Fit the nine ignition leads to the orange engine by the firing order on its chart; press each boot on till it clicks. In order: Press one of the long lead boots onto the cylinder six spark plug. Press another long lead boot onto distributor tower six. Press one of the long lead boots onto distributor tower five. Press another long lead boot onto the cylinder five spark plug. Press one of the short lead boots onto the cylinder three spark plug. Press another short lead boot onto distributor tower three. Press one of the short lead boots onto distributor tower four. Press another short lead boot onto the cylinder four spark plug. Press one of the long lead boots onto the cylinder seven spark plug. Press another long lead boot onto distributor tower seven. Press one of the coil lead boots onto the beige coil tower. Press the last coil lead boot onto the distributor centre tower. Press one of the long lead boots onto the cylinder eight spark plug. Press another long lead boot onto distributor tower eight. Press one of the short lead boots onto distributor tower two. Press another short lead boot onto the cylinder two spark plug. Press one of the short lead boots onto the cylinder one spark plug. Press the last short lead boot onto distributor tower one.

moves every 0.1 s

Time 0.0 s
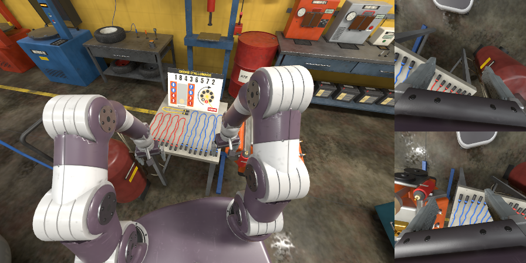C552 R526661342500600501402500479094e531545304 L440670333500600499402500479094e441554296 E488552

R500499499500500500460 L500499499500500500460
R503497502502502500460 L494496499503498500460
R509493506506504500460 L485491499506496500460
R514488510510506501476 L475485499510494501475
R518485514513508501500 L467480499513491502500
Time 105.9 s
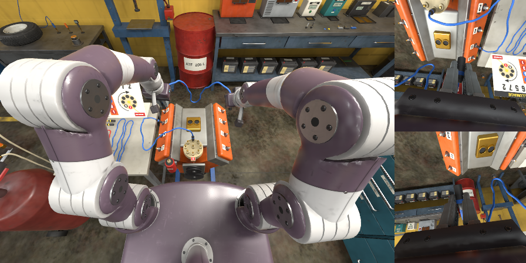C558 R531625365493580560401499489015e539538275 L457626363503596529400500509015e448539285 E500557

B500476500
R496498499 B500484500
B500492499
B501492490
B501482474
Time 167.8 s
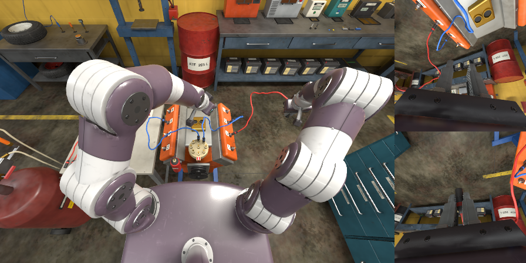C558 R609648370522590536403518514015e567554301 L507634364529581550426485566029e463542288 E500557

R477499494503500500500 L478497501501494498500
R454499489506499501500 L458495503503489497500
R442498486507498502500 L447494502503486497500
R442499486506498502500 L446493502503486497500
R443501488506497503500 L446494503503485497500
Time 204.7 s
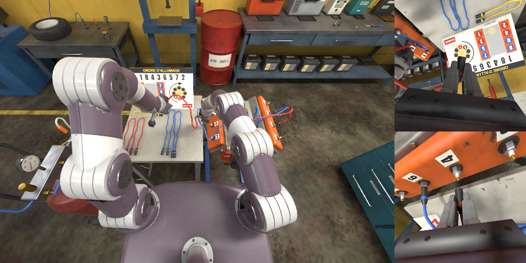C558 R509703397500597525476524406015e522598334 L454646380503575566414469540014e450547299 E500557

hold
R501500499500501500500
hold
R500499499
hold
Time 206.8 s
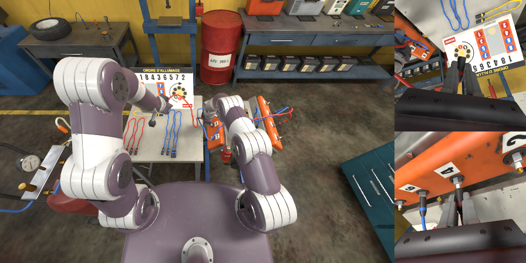C558 R513708398501597524476524406015e524603336 L454646380503575566414469540014e450547300 E500557

R501499499
hold
hold
R504502498
R507505498
R510507499
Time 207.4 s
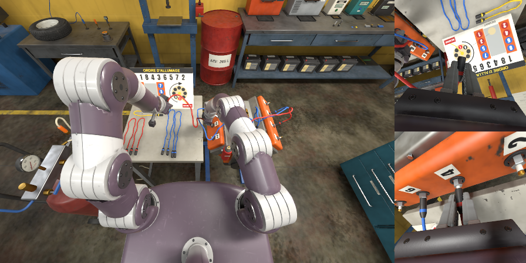C558 R513708398501597524476524406015e524604336 L454646380503575566414469540014e450547300 E500557

R511509499
R510508499
hold
R503501499
R499498499
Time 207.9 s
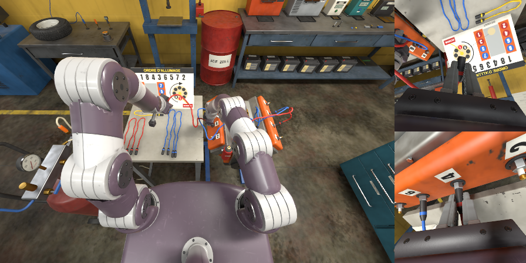C558 R515710399501597524476524406015e526605337 L454646380504575566414469540014e451547301 E500557

R499497498
hold
hold
hold
hold
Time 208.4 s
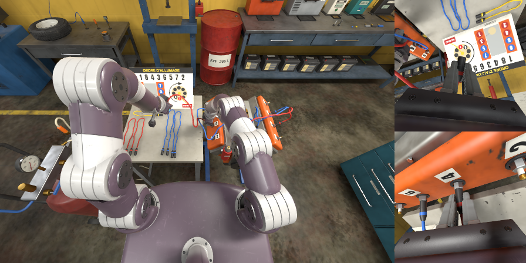C558 R514709398501597524476524406015e524604335 L454646380503575566414469540014e450547299 E500557

hold
hold
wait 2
R499497499500500500517
hold
hold
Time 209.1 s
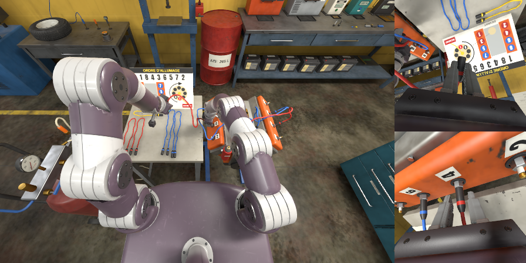C558 R514709398501597524476524406032e524604336 L454646380503575566414469540014e450547300 E500557

R501499498
R501498498
R501491497
R500483495
R499476492
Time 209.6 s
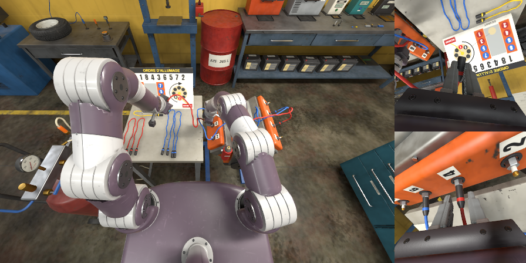C558 R514706397501597524476524406032e524600335 L454646380503575566414469540014e450547299 E500557

R498472489
R497468486501501500500
R496463485502502501500
R497458488503505503500
R498453492505507505500
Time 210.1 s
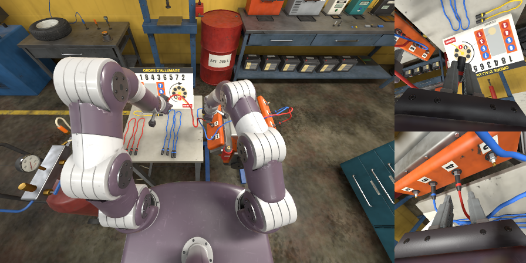C558 R512685391500596529470527409032e524582329 L454646380504575566414469540014e450547300 E500557

R499451493506509506500
R499451494506510507500
R499451494506509507500
R500451494506509507500
R503451494507510508500
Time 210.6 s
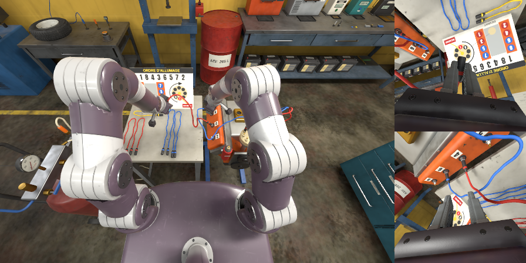C558 R512660388494591541452533419032e528561316 L454646380503575566414469540014e450547300 E500557

R507452493507511508500
R513455491506512508500
R520459489506513508500
R526466489506514507500
R530473489505514507500 L503499498501501500500
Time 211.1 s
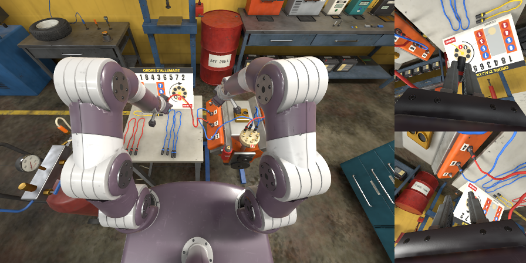C558 R522639383492584553430533437032e534547300 L454646380504575566414469540014e450547300 E500557

R533481489505514506500 L515499496502503499500
R534486489505515505500 L530500492503504497500
R535489489506515505500 L544500489505506494500
R537490490506515505500 L553500487506508493500
R537491490506515505500 L557500485505510492500
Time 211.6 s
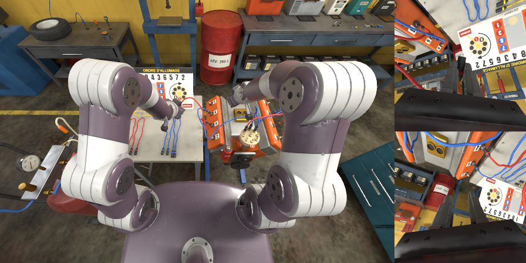C558 R537633378498578562414531459032e541542290 L471647377514570570416471545014e455548299 E500557

R537492490506516505500 L558500485505510491500
R537493490506516505500 L558501485504510491500
R536494490505515504500 L555500485504510491500
R528495492504511502500 L542500488503508493500
R520496494503508501500 L528500492502505495500
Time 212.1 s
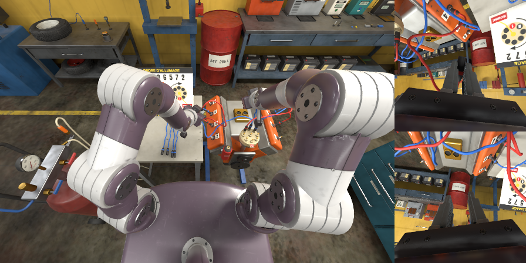C558 R555630374508572569404525485032e544541283 L499647370535561571421479557014e465550299 E500557

R515496495503506501500 L520499494501504496500
R512496496502505502500 L518499494501504496500
R510497496502505502500 L519499494501504496500
R515496494503507502500 L524500492501504495500
R525495491505510502500 L537501488502506494500
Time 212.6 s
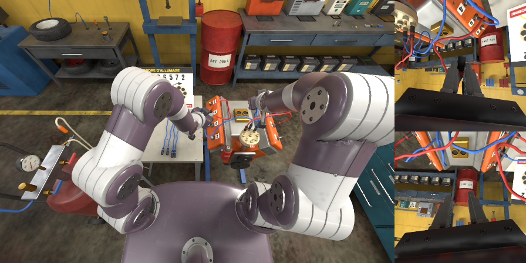C558 R563628372514569571402522497032e545541281 L512648367544557569423484562014e470552299 E500557

R533494489506513503500 L549504486502508492500
R535493488507515504500 L554510485502508490500
R536492489507515504500 L552517485501508489500
R536493489507515503500 L547525486501507489500
R535493488508515503500e506499498 L543531487500506490500
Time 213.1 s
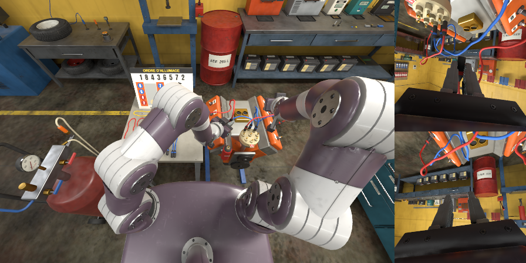C558 R579625367526562574404515522032e547541278 L536655361560548564429494570014e484564303 E500557

R535492488508515503500e507496501 L540534488500506492500e518523506
R536492488508515503500e508496502 L539535492500506495500
R535493487508514503500e505500502 L538535502501505497500e528541512
R532493488508513503500e507502499 L535532510
R526494491506511502500e505502500 L527524513500502500500
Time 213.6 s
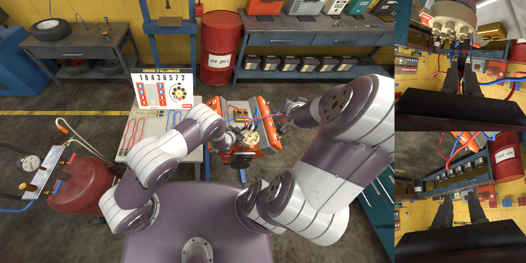C558 R599622361542553574413502549032e550540277 L559676361569543559435500576014e498586308 E500557

R517495493504508501500e504502500 L517516511
R507496496e503501501 L507506506
Re502501501
R499498498
hold
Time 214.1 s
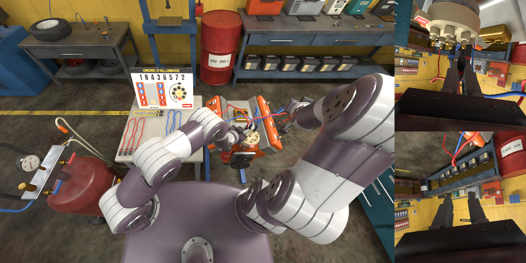C558 R602621359546551573415500553032e551540277 L562678364569543558436500576014e500591309 E500557

L499499500
hold
R498499499501500500500 L498499500
R497499499 L497499500
hold
